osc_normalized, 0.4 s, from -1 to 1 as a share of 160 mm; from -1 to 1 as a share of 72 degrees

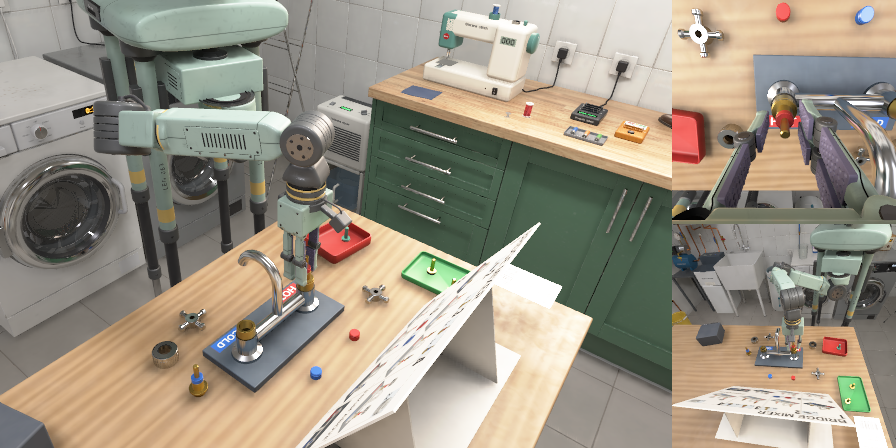R 703 -96 101, 1 -1 -100, 31 -95 1, 32. Base. Camera 1291 -498 681, -65 52 -56, 59 80 6

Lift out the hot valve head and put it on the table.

[0.000, -0.001, -0.004, 0.000, 0.000, 0.000, 1.00, 0.000, 0.000, 0.000]
